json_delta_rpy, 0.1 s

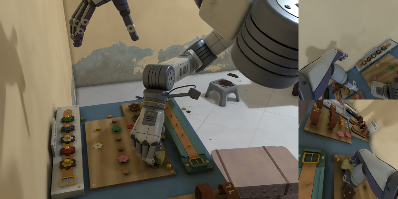R 513 29 12, 0 0 -100, 43 90 0, 5, tips 17 31 107, 18 59 109, 7 44 72, -9 40 64, -21 39 58. L 611 28 355, 0 0 -100, -100 0 0, 96, tips 15 12 123, 21 -106 124, 4 -106 125, -13 -107 122, -28 -104 102. Base. Camera 608 659 546, -12 -87 -48, -99 14 -1

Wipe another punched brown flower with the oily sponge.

{"right": {"position": {"x": 4.4, "y": -2.6, "z": 0.1}, "grip": 0.02}}
